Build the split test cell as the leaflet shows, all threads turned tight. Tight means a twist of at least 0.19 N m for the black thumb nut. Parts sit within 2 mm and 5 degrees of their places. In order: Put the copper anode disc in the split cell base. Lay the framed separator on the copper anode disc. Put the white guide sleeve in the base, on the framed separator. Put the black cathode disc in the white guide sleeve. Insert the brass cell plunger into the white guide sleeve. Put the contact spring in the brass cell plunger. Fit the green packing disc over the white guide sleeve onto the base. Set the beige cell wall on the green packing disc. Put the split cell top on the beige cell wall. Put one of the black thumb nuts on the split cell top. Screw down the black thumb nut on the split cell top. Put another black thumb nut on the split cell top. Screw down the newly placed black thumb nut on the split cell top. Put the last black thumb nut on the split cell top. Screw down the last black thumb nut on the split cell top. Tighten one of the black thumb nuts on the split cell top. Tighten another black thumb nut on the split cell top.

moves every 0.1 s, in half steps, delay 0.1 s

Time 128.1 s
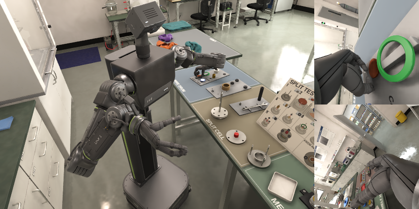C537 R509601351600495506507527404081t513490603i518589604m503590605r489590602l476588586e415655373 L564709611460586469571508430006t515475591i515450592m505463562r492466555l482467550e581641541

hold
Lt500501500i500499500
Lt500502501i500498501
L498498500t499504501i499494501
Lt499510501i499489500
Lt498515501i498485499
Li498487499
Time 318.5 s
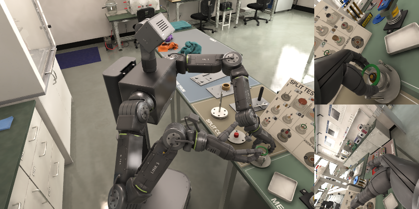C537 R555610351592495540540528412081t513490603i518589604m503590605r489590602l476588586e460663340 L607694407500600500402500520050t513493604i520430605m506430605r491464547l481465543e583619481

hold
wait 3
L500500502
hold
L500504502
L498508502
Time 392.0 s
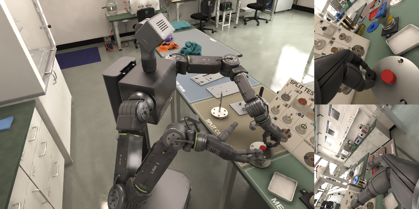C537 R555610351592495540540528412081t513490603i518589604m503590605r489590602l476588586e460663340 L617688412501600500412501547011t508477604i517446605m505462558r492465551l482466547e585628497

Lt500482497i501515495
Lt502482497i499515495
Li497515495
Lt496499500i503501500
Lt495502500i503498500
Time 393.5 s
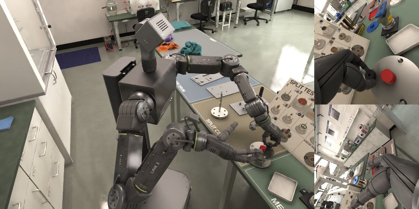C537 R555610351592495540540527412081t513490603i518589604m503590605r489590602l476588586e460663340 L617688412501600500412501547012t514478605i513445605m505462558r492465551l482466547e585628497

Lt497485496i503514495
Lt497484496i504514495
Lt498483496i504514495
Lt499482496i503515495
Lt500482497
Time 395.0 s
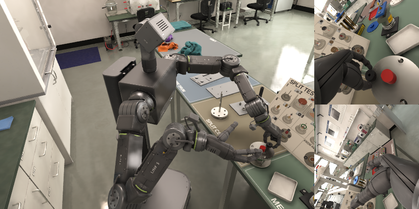C537 R555610351592495540540527412081t513490603i518589604m503590605r489590602l476588586e460663340 L617688412501600500412501547016t508480605i518441605m505462558r492465551l482466547e585628497

Lt504491498i498510498
Lt501485497i501515497
Lt498485497i502515497
Li502514496
Lt498485496i503514495
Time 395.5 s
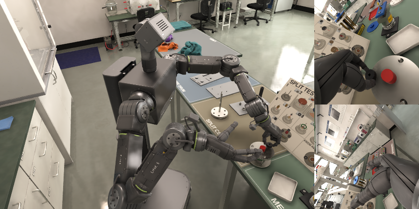C537 R555610351592495540540527412081t513490603i518589604m503590605r489590602l476588586e460663340 L617688412501600500412501547012t512478605i513445605m505462558r492465551l482466547e585628497

Lt498485496i504514495
Lt498484496i504514495
Lt499483496i504515495
Lt500482497
Li501515496
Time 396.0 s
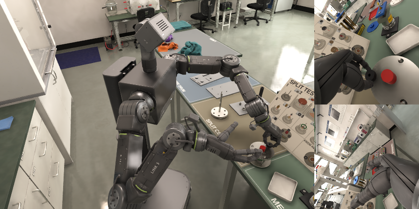C537 R555610351592495540540527412081t513490603i518589604m503590605r489590602l476588586e460663340 L617688412501600500412501547009t505476604i520447605m505462558r492465551l482466547e585628497

Lt503483498i498516496
Lt497497500i503503500
Lt496500500i503500500
Lt495502500i503498500
Lt498503500i501497500
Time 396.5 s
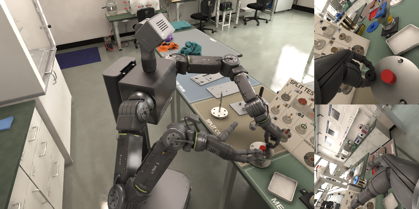C537 R555610351592495540540528412081t513490603i518589604m503590605r489590602l476588586e460663340 L617688412501600500412501547005t499473605i527449605m505462558r492465551l482466547e585628497

Lt505506500i496494500
Lt512507500i489493500
Lt515507500i486494500
Lt512502499i490499499
Lt506494498i496506498
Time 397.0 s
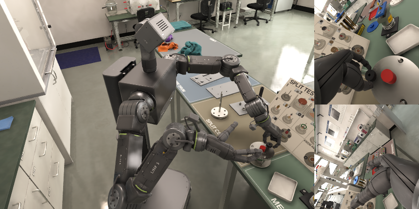C537 R555610351592495540540527412081t513490603i518589604m503590605r489590602l476588586e460663340 L617688412501600500412501547017t510481605i515441606m505462558r492465551l482466547e585628497

Lt502487497i500513497
Lt501484497i502515497
Lt498486497i502514497
Lt497486497
Lt497485496i503514495
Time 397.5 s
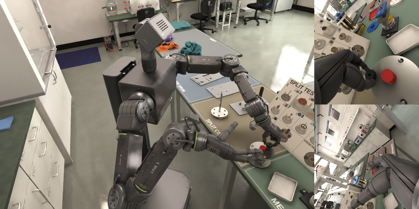C537 R555610351592495540540527412081t513490603i518589604m503590605r489590602l476588586e460663340 L617688412501600500412501547012t512478604i513445605m505462558r492465551l482466547e585628497

Li504515495
Lt498483496i504515495
Lt499482497
Li501515495
Lt502483498i499516496
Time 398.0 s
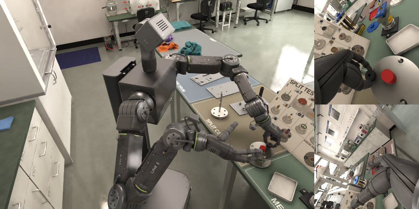C537 R555610351592495540540527412081t513490603i518589604m503590605r489590602l476588586e460663340 L617688412501600500412501547008t503475604i521447605m505462558r492465551l482466547e585628497

Lt504483498
Lt497499500i503502500
Lt496502500i505499499
Lt497503500i504498499
Lt502506500i499495499
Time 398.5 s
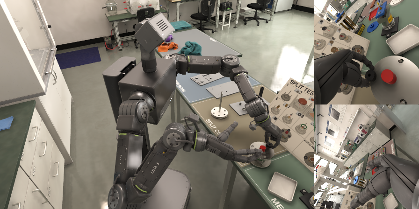C537 R555610351592495540540528412081t513490603i518589604m503590605r489590602l476588586e460663340 L617688412501600500412501547006t497474605i528448605m505462558r492465551l482466547e585628497

Lt509508500i492493500
Lt514507500i486493500
Lt513504499i487497500
Lt508497499i493504499
Lt504489498i499511498
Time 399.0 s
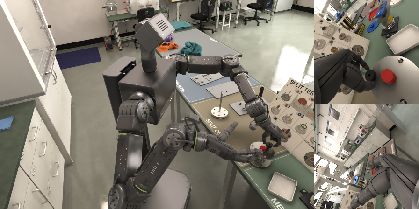C537 R555610351592495540540527412081t513490603i518589604m503590605r489590602l476588586e460663340 L617688412501600500412501547016t513480604i513442605m505462558r492465551l482466547e585628497

Lt502485497i502515497
Lt498486497i502514497
Lt497486497
Li503514496
Lt498485496
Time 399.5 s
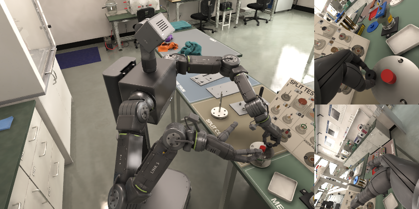C537 R555610351592495540540528412081t513490603i518589604m503590605r489590602l476588586e460663340 L617688412501600500412501547012t511478605i514445605m505462558r492465551l482466547e585628497

Lt498484496i504514495
Lt498483496i503515495
Lt499482497i502515495
Li500515495
Lt503483498i498515496
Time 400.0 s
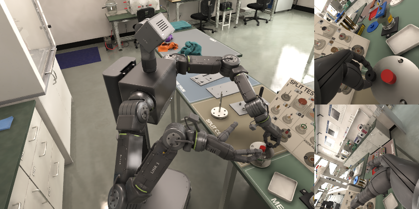C537 R555610351592495540540528412081t513490603i518589604m503590605r489590602l476588586e460663340 L617688412501600500412501547007t503474604i523448605m505462558r492465551l482466547e585628497

Lt497497500i503503500
Lt495500500i503500500
Lt495502500i503498500
Lt499504500i500496500
Lt506507500i494493500
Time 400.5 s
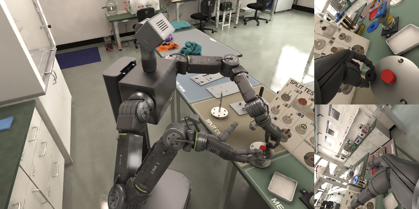C537 R555610351592495540540528412081t513490603i518589604m503590605r489590602l476588586e460663340 L617688412501600500412501547008t497475605i528447605m505462558r492465551l482466547e585628497

Lt513508500i488493500
Lt515506500i486495500
Lt511500499i491500499
Lt505492498i497508498
Lt502486497i501515497
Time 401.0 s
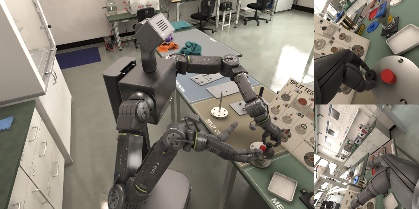C537 R555610351592495540540527412081t513490603i518589604m503590605r489590602l476588586e460663340 L617688412501600500412501547015t514480604i513443604m505462558r492465551l482466547e585628497

Lt501484497i502515497
Lt497486497
Lt497485497i503514496
Lt497485496
Lt498484496i504514495
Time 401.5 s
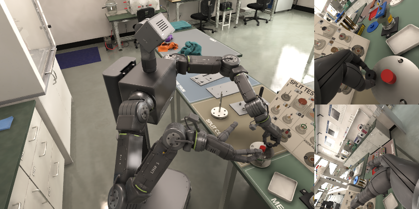C537 R555610351592495540540528412081t513490603i518589604m503590605r489590602l476588586e460663340 L617688412501600500412501547012t511478605i514446605m505462558r492465551l482466547e585628497

Lt498483496i504515495
Lt499482496
Lt500482497i500515495
Lt502483497i498515495
Lt504483498
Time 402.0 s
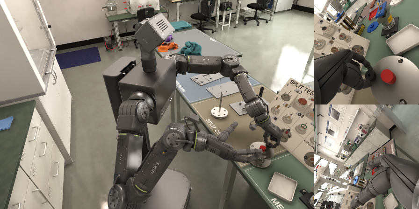C537 R555610351592495540540527412081t513490603i518589604m503590605r489590602l476588586e460663340 L617688412501600500412501547007t503474604i522448605m505462558r492465551l482466547e585628497

Lt496499500i504501500
L499500504t495501500i505499500
Lt497503500i504498500
Lt503506500i498495500
Lt510508500i490492500
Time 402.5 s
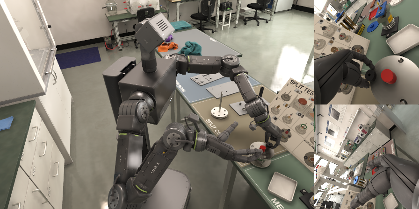C537 R555610351592495540540527412081t513490603i518589604m503590605r489590602l476588586e460663340 L617688412501600500412501547009t499476605i527447605m505462558r492465551l482466547e585628497

Lt515507500i486493500
Lt512503499i488498500
Lt507496499i494505499
Lt502488498i499513498
Lt501484497i502516497
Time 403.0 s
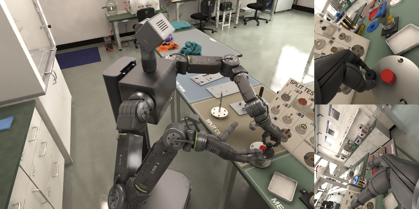C537 R555610351592495540540527412081t513490603i518589604m503590605r489590602l476588586e460663340 L617688412501600500412501547013t514479604i513444605m505462558r492465551l482466547e585628497

Lt498485496i503514496
Lt498486496
Lt498485496i503514495
Lt498485496i503514495
Lt498484496i503515495
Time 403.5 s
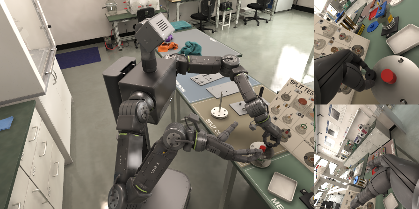C537 R555610351592495540540528412081t513490603i518589604m503590605r489590602l476588586e460663340 L617688412501600500412501547011t509478604i516446605m505462558r492465551l482466547e585628497

Lt499483497i503515495
Lt501482497i502515495
Lt502483498i499516496
Lt504483498
Lt497499500i502502500
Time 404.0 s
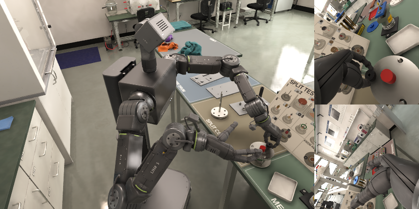C537 R555610351592495540540527412081t513490603i518589604m503590605r489590602l476588586e460663340 L617688412501600500412501547004t501472605i524449606m505462558r492465551l482466547e585628497

Lt496501500i505499499
Lt496502500
Lt501505500i500496500
Lt508507500i493493500
Lt514508500i487493500
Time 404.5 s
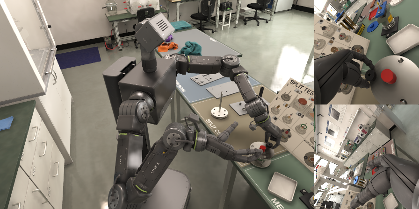C537 R555610351592495540540527412081t513490603i518589604m503590605r489590602l476588586e460663340 L617688412501600500412501547011t501477605i526445605m505462558r492465551l482466547e585628497

Lt514506500i487495500
Lt509499499i492502499
Lt504490498i498510498
Lt501484497i501515497
Lt498485497i502515497
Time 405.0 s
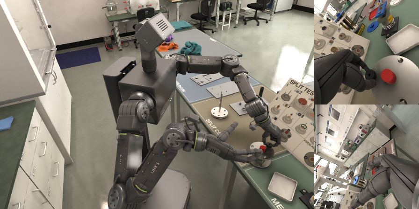C537 R555610351592495540540527412081t513490603i518589604m503590605r489590602l476588586e460663340 L617688412501600500412501547012t513478605i513445605m505462558r492465551l482466547e585628497

Lt498486496i502514496
Lt498486496
Lt497485496i503515495
Lt497484496i504515495
Lt498483496i504515495
Lt499482497i502516495
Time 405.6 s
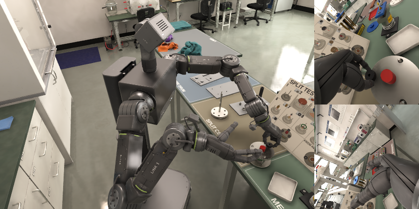C537 R555610351592495540540528412081t513490603i518589604m503590605r489590602l476588586e460663340 L617688412501600500412501547010t507477604i519446605m505462558r492465551l482466547e585628497

Lt500482497i500516495
Li498516495
Lt496497500i502503500
Lt496500500i503501500
Lt496502500i504499500
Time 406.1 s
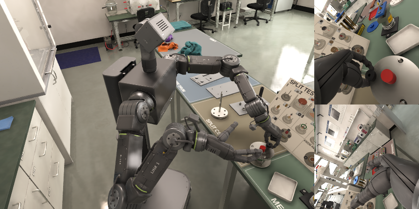C537 R555610351592495540540528412081t513490603i518589604m503590605r489590602l476588586e460663340 L617688412501600500412501547005t499473605i526449605m505462558r492465551l482466547e585628497

Lt499503500i502497500
Lt505507500i496494500
Lt512508500i489493500
Lt514507500i485494500
Lt511502499i489499499
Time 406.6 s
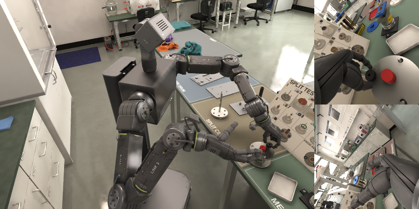C537 R555610351592495540540527412081t513490603i518589604m503590605r489590602l476588586e460663340 L617688412501600500412501547017t508481605i518441605m505462558r492465551l482466547e585628497

Lt506494499i495507499
Lt502486497i500514497
Lt501484497i502515497
Lt498486497i503514496
Lt497486497
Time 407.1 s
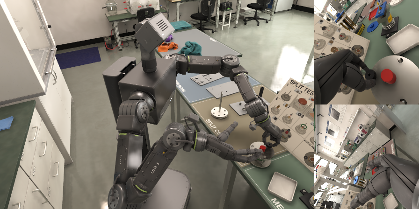C537 R555610351592495540540527412081t513490603i518589604m503590605r489590602l476588586e460663340 L617688412501600500412501547012t513478604i513445605m505462558r492465551l482466547e585628497

Lt497485496i503514495
Lt497485496i503515495
Lt498484496i503515495
Lt499483497i503515495
Lt500482497i502516495
